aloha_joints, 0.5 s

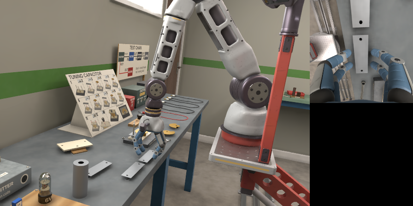R joints -25 32 138 0 10 27, 576 152 28, 0 0 -100, 100 -4 0, 46, tips 19 -31 147, 18 31 146, -18 31 147, -18 -31 147. Torso joints 482. Base. Camera 281 1070 442, 29 -93 -22, -94 -32 9
[-0.429, 0.550, 2.411, 0.005, 0.175, 0.468, 0.37, 0.019, -0.031, 0.147, 0.018, 0.031, 0.146, -0.018, 0.031, 0.147, -0.018, -0.031, 0.147, 0.482, 0.000, 0.000, 0.000]

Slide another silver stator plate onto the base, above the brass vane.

[-0.429, 0.579, 2.410, 0.003, 0.146, 0.469, 0.31, 0.019, -0.026, 0.147, 0.018, 0.026, 0.146, -0.018, 0.026, 0.147, -0.018, -0.026, 0.147, 0.482, 0.000, 0.000, 0.000]
